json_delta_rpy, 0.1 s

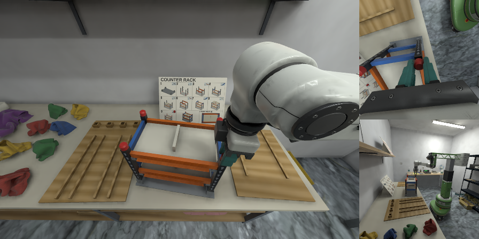R 700 71 292, 0 0 -100, -99 15 0, 23. Base. Head 0 43. Camera 525 195 590, 73 0 -68, 0 -100 0

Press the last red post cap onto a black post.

{"arm": {"position": {"x": 0.0, "y": -0.4, "z": -0.2}, "grip": 0.00}}
